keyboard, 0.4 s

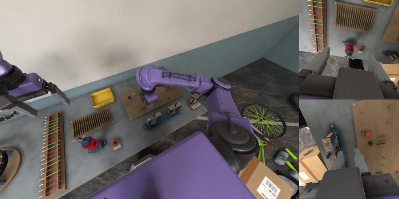R -6 474 301, 0 100 -1, -48 1 88, 29. L -357 307 186, 0 100 0, 89 0 45, 94. Base. Head -27 55. Camera 619, 0 82 58, 100 0 0

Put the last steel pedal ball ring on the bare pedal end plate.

R> a50 f25 w81
